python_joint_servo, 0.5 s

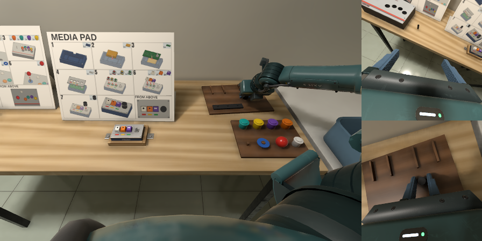R joints 105 85 -126 97 -126 44 60, 478 -561 24, 53 -30 -80, -48 -88 1, 27. L joints -4 56 36 132 -109 84 7, 415 378 208, 74 -19 -64, -25 -97 -1, 110. Torso joints 327. Base. Head -29 45. Camera 100 -39 457, 62 -34 -71, -48 -88 0
right.servo_j([1.827, 1.491, -2.207, 1.696, -2.204, 0.769, 1.054])
right.gripper.move(0.027)
left.servo_j([-0.075, 0.971, 0.631, 2.304, -1.901, 1.470, 0.125])
left.gripper.move(0.110)
torso.move(0.327)
base.move(0.000, 0.000, 0.000)
head.move(-0.504, 0.786)

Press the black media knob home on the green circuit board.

right.servo_j([1.821, 1.481, -2.211, 1.686, -2.198, 0.769, 1.064])
right.gripper.move(0.000)
left.servo_j([-0.072, 0.975, 0.627, 2.304, -1.901, 1.470, 0.129])
